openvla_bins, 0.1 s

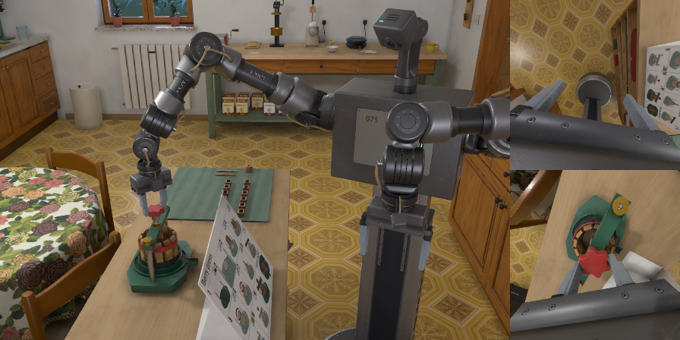R -300 116 1450, 2 91 42, 80 -27 53, 49. L 287 178 1012, 3 91 42, -88 -18 44, 110. Base. Camera 932, -2 -91 -42

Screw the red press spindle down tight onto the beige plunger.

128 128 128 128 162 143 107 128 128 128 128 128 128 255 128 128 128
